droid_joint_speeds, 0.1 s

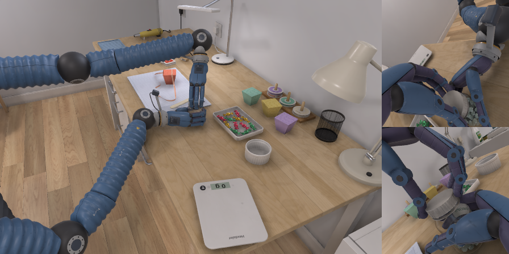R joints 51 -1 -44 76 -38 -59 145, 987 133 41, 84 49 -21, 51 -86 1, 39, tips 14 16 148, 22 73 139, 5 67 141, -11 78 137. L joints 88 7 -46 31 85 -107 -95, 968 105 98, 0 0 -100, 49 87 0, 51, tips 15 -9 145, 23 -75 142, 6 -76 142, -10 -72 137. Torso joints 230. Camera 556 -746 680, 34 73 -60, 91 -42 0

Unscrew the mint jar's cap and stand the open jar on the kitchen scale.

[0.00, 0.00, 0.00, 0.00, 0.00, 0.00, 0.00, 0.79, -0.009, -0.003, -0.001, 0.000, 0.000, 0.000, 0.000, 0.000, 0.000, 0.000, 0.000, 0.000, 0.00, 0.00, 0.00, 0.00, 0.00, 0.00, 0.00, 0.70, 0.006, -0.044, -0.019, -0.003, 0.033, -0.016, 0.000, 0.029, -0.010, 0.000, 0.012, 0.000, 0.000]
